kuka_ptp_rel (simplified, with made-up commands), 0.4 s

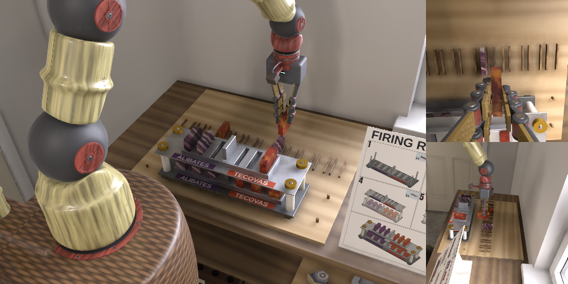R joints 17 26 33 83 0 38 -15, 610 -181 180, 1 -1 -100, -4 -100 0, 13. Torso joints 325. Base. Camera -388 -516 956, 67 38 -63, 44 -90 -8

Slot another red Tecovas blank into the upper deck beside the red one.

PTP_REL {A1 0.39, A2 -11.95, A3 2.33, A4 11.65, A5 -0.03, A6 -1.99, A7 -0.37}
GRIP(0.4)
